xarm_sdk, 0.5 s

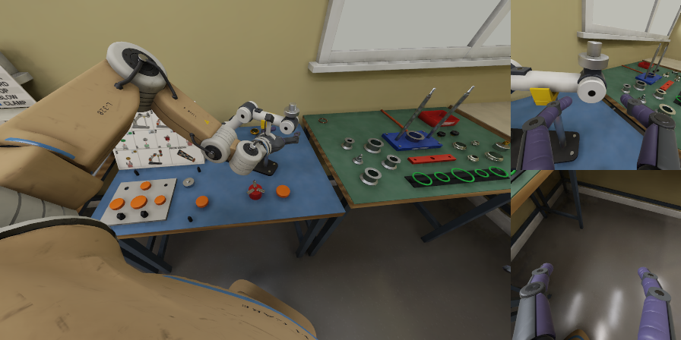R 443 -540 121, 49 -43 -76, -64 -77 2, 126, tips 0 -74 146, 0 74 147. L 582 183 268, 97 -9 -22, -7 -99 13, 74, tips 0 46 146, 0 -45 147. Base. Head 28 47. Camera 92 36 611, 60 32 -73, 47 -88 0
right.set_servo_cartesian([443.3, -540.5, 121.3, 178.8, -40.7, -39.2])
right.set_gripper_position(850)
right.move_thumb(0.0, -74.5, 146.1)
right.move_index(0.0, 73.8, 146.7)
left.set_servo_cartesian([581.9, 182.7, 268.1, 150.9, -75.1, 24.4])
left.set_gripper_position(499)
left.move_thumb(0.0, 46.0, 145.9)
left.move_index(0.0, -44.7, 146.6)
base.move(0.0, 0.0, 0.0)
head.move(28.0, 46.9)

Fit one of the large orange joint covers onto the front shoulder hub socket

right.set_servo_cartesian([443.4, -540.5, 121.1, 178.8, -40.7, -39.2])
right.move_thumb(0.0, -74.4, 146.1)
right.move_index(0.0, 73.6, 146.8)
left.set_servo_cartesian([580.4, 150.4, 202.9, 167.2, -66.6, 23.7])
left.move_thumb(0.0, 46.4, 145.7)
left.move_index(0.0, -44.5, 146.6)
base.move(0.1, 0.1, 0.0)
head.move(27.9, 47.0)
